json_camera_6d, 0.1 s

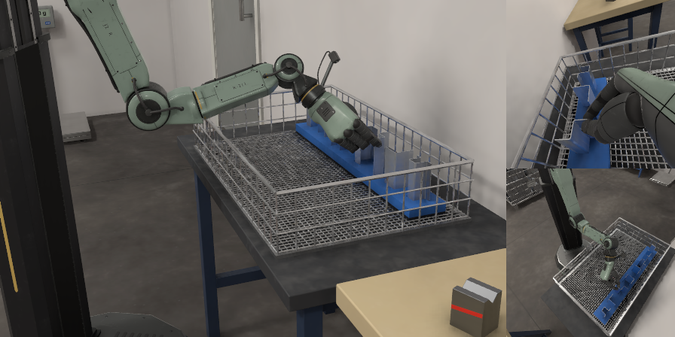R 286 -65 1550, 75 50 44, 14 53 -84, 0, tips 19 49 148, 23 65 150, 8 54 76, -13 51 67. Base. Camera 644, -4 -93 -36
{"arm": {"position": [0.286, -0.065, 1.550], "rotation": [0.649, -0.686, -0.329, 0.136, 0.530, -0.837], "gripper": 0.000, "thumb": [0.019, 0.049, 0.148], "index": [0.023, 0.065, 0.150], "middle": [0.008, 0.054, 0.076], "ring": [-0.013, 0.051, 0.067]}, "base": [0.000, 0.000, 0.000]}

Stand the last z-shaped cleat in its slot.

{"arm": {"position": [0.286, -0.060, 1.552], "rotation": [0.648, -0.687, -0.329, 0.136, 0.530, -0.837], "gripper": 0.000, "thumb": [0.023, 0.065, 0.142], "index": [0.025, 0.050, 0.144], "middle": [0.008, 0.054, 0.077], "ring": [-0.013, 0.051, 0.067]}, "base": [0.000, 0.000, 0.000]}
